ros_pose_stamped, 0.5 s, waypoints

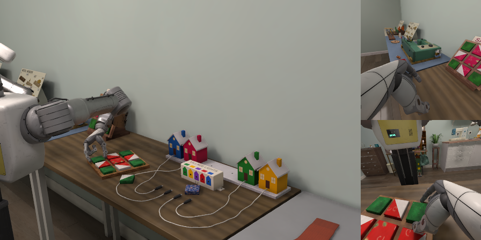R 518 -36 32, -35 -51 -78, -80 60 -3, 38, tips 13 14 134, 17 87 136, 7 48 68, -11 47 60. L 535 285 140, 51 -35 -79, -53 -85 3, 38, tips 13 -14 134, 16 -88 135, 7 -47 80, -11 -43 71. Base. Camera -885 -1223 745, 85 44 -29, 45 -89 -5
right_pose: {position: {x: 0.5178, y: -0.0357, z: 0.0323}, orientation: {x: 0.417, y: -0.847, z: 0.161, w: 0.287}}
right_gripper: {position: 0.0378}
right_thumb: {thumb_x: 0.0125, thumb_y: 0.0136, thumb_z: 0.1340}
right_index: {index_x: 0.0169, index_y: 0.0868, index_z: 0.1355}
right_middle: {middle_x: 0.0071, middle_y: 0.0484, middle_z: 0.0678}
right_ring: {ring_x: -0.0107, ring_y: 0.0469, ring_z: 0.0601}
left_pose: {position: {x: 0.5349, y: 0.2846, z: 0.1403}, orientation: {x: 0.911, y: -0.255, z: 0.307, w: 0.105}}
left_gripper: {position: 0.0379}
left_thumb: {thumb_x: 0.0126, thumb_y: -0.0137, thumb_z: 0.1337}
left_index: {index_x: 0.0164, index_y: -0.0881, index_z: 0.1354}
left_middle: {middle_x: 0.0071, middle_y: -0.0473, middle_z: 0.0801}
left_ring: {ring_x: -0.0107, ring_y: -0.0432, ring_z: 0.0710}
base: {forward: 0.0000, left: 0.0000, turn_left: 0.000}

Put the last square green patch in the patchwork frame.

right_pose: {position: {x: 0.5178, y: -0.0359, z: 0.0498}, orientation: {x: 0.416, y: -0.848, z: 0.161, w: 0.287}}
right_thumb: {thumb_x: 0.0124, thumb_y: 0.0140, thumb_z: 0.1339}
right_index: {index_x: 0.0170, index_y: 0.0875, index_z: 0.1355}
right_middle: {middle_x: 0.0071, middle_y: 0.0474, middle_z: 0.0734}
right_ring: {ring_x: -0.0106, ring_y: 0.0458, ring_z: 0.0647}
left_pose: {position: {x: 0.5349, y: 0.2847, z: 0.1403}, orientation: {x: 0.911, y: -0.255, z: 0.307, w: 0.105}}
left_thumb: {thumb_x: 0.0131, thumb_y: -0.0137, thumb_z: 0.1337}
left_index: {index_x: 0.0165, index_y: -0.0875, index_z: 0.1354}
left_middle: {middle_x: 0.0071, middle_y: -0.0473, middle_z: 0.0802}
left_ring: {ring_x: -0.0108, ring_y: -0.0437, ring_z: 0.0705}
